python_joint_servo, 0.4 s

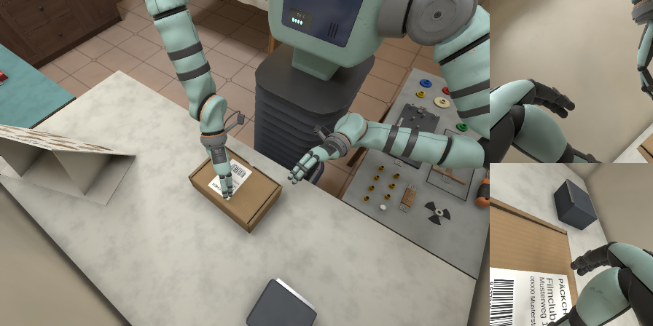R joints 115 22 -138 99 4 -20 143, 476 1 113, 4 0 -100, 67 74 3, 81, tips 12 -8 104, 17 87 105, 4 89 105. L joints 29 63 -78 135 -35 -87 130, 389 166 174, 80 -16 -57, -56 11 -82, 67, tips 13 0 105, 17 -80 106, 3 -79 106. Torso joints 306. Base. Camera 660 216 684, -39 -31 -87, -59 80 -2
right.servo_j([2.001, 0.390, -2.409, 1.733, 0.066, -0.349, 2.505])
right.gripper.move(0.081)
right.move_thumb(0.012, -0.008, 0.104)
right.move_index(0.017, 0.087, 0.105)
right.move_middle(0.004, 0.089, 0.105)
left.servo_j([0.502, 1.095, -1.366, 2.364, -0.619, -1.522, 2.264])
left.gripper.move(0.067)
left.move_thumb(0.013, 0.000, 0.105)
left.move_index(0.017, -0.080, 0.106)
left.move_middle(0.003, -0.079, 0.106)
torso.move(0.306)
base.move(0.000, 0.000, 0.000)

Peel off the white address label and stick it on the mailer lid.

right.servo_j([2.049, 0.343, -2.389, 1.831, 0.509, -0.600, 2.521])
right.move_thumb(0.012, -0.009, 0.104)
right.move_index(0.018, 0.088, 0.105)
right.move_middle(0.003, 0.088, 0.106)
left.servo_j([0.566, 1.384, -1.370, 2.312, -0.790, -1.255, 2.522])
left.gripper.move(0.081)
left.move_thumb(0.013, 0.009, 0.104)
left.move_index(0.017, -0.087, 0.105)
left.move_middle(0.003, -0.088, 0.106)
torso.move(0.304)
